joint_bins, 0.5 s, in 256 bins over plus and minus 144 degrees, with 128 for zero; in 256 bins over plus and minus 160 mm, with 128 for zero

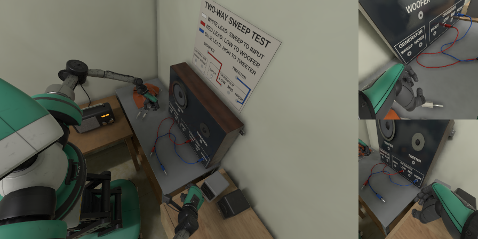R joints -48 147 21 103 -141 -16 -83, 503 -108 160, -13 36 -92, 82 57 11, 19, tips 15 30 124, 21 64 125, 4 64 125, -12 65 122, -28 67 109. L joints 47 87 -69 81 127 -44 -27, 420 482 56, -20 -34 -92, -98 13 16, 9, tips 18 -29 106, 18 -64 108, 6 -43 74, -10 -40 66, -21 -39 59. Torso joints 297. Base. Camera 367 -275 948, 21 58 -79, 97 -23 8

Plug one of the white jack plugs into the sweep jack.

128 128 128 128 128 128 128 51 128 128 128 128 128 128 128 128 128 128 128 128 128 128 128 130 120 131 109 130 108 100 25 128 128 128 128 128 128 128 128 128 128 128 128 128 128 128 128 128 128 128
